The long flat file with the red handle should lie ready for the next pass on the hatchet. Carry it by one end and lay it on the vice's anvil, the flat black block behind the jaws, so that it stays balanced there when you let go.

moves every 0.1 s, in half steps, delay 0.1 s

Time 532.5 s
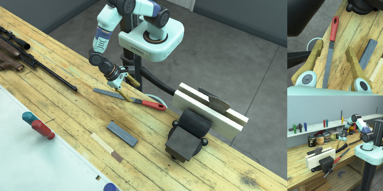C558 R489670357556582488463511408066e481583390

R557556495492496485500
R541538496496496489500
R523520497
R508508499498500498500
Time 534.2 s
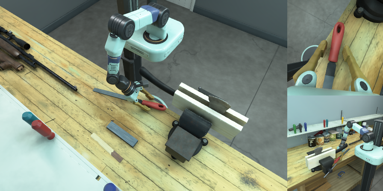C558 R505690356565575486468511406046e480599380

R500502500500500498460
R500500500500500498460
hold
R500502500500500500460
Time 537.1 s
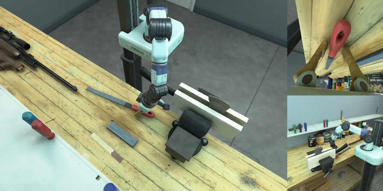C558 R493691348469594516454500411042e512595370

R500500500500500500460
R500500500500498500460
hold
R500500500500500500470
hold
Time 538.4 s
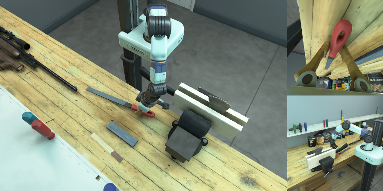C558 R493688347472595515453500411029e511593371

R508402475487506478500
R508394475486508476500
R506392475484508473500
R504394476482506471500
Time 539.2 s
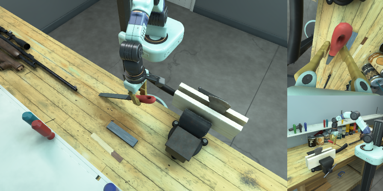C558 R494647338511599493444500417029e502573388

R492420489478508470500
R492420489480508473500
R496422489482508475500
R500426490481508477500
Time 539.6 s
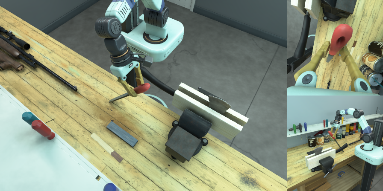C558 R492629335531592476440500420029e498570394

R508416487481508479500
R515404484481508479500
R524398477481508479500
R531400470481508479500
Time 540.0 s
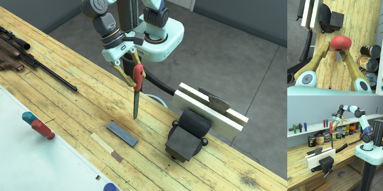C558 R494611333544582462435500424029e496569397

R542404464481510479500
R551410457479510479500
R562422449479508481500
R572436442481508481500
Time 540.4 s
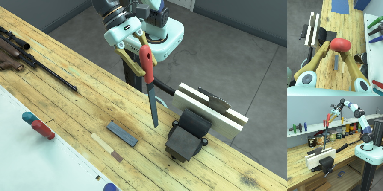C558 R502591325552569449430500429029e496570395

R579452435480508483500
R581466432480506483500
R585478432482506483500
R585490432484504485500
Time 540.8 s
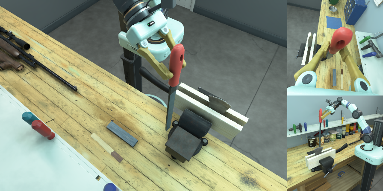C558 R519581312557555439427500432029e501572391

R583500436484504487500
R574508441486504488500
R555510456489502490500
R535508473493502493500
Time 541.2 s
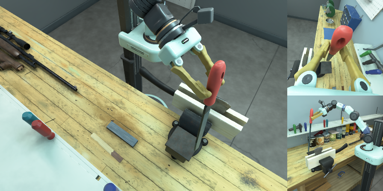C558 R536580299559543432425500434029e508574386

R514504488
hold
hold
hold
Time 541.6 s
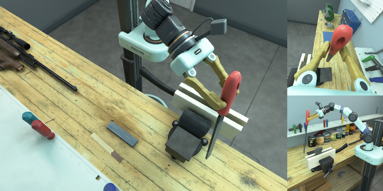C558 R541581295560539430424500435029e509576384

hold
R500508500500498500500
R498520502
R493540507500494500500
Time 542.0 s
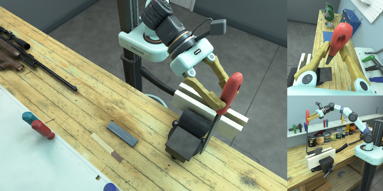C558 R541582295560539431425500434029e509576384

R488558514504492503500
R471572528507490507500
R457578540509488509500
R446576548511488510500
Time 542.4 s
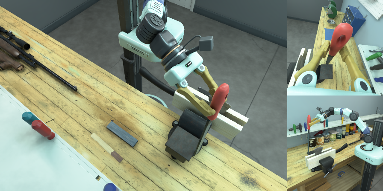C558 R538594297563541434428500431029e508574386

R441572552512490512500
R440572551510490512500
R442574548510492512500
R443578544510494512500
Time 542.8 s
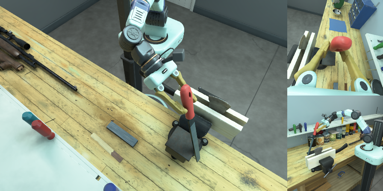C558 R526610307565550442433500425029e503572389

R443580542510494512500
R445584540510496512500
R450586537508496511500
R455590531508496511500
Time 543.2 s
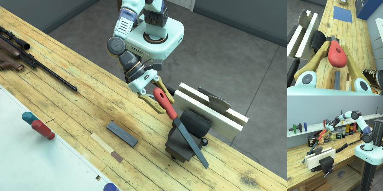C558 R513629317562559449437500423029e496575389

R459592528509496509500
R466594523509498509500
R471594518508498511500
R480588511506498511500
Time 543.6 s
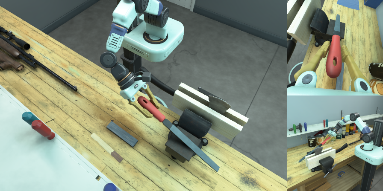C558 R506646322561564453438500421029e492580386

R487574506505498509500
R491550503505500507500
R496530501503500505500
R498514502
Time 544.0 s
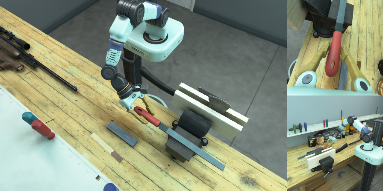C558 R503662323558569456440500420029e488587381

hold
hold
hold
R500500500500500500526
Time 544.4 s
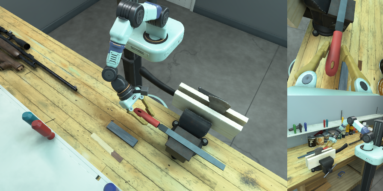C558 R502664323557570457439500421029e488588381

hold
hold
hold
hold
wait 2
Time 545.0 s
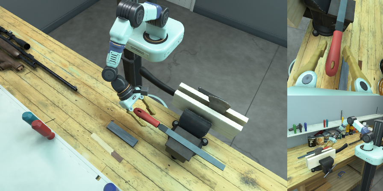C558 R502664323557570457439500421055e488588381

hold
R498494502500500500525
R493486505
R486468510
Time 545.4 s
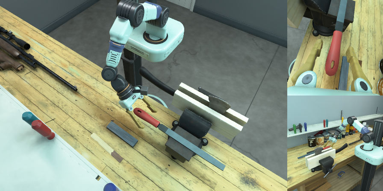C558 R502663324557570457439500421079e488587381

R479446515
R475432520
R475426520
R479436515
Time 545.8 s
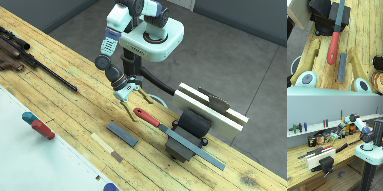C558 R497651327556570456439500421080e488581386

R486456510
R493476505
hold
hold
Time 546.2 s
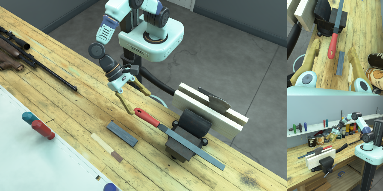C558 R495643329557570456439500421080e489577390

hold
hold
hold
hold
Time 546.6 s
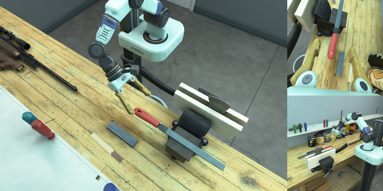C558 R495643329557570457439500421080e489577390

hold
hold
hold
hold
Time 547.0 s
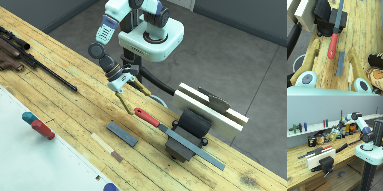C558 R495643329557570457439500421080e489577390

done
